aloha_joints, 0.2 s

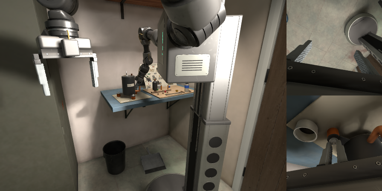R joints 135 61 131 114 34 -7 97, 304 -599 57, 45 7 -89, -16 99 -1, 13. L joints 135 44 -126 133 -67 22 -53, 400 300 283, 0 0 -100, -73 -69 0, 110. Torso joints 796. Base. Camera 206 650 356, 2 -96 -28, -100 -1 -3
[2.361, 0.764, -2.191, 2.323, -1.172, 0.377, -0.926, 1.00, 2.354, 1.059, 2.294, 1.982, 0.591, -0.125, 1.688, 0.11, 0.796, 0.000, 0.000, 0.000]

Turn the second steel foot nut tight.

[2.362, 0.764, -2.191, 2.324, -1.172, 0.377, -0.926, 1.00, 2.365, 1.053, 2.307, 2.039, 0.553, -0.245, 1.831, 0.25, 0.796, 0.000, 0.000, 0.000]
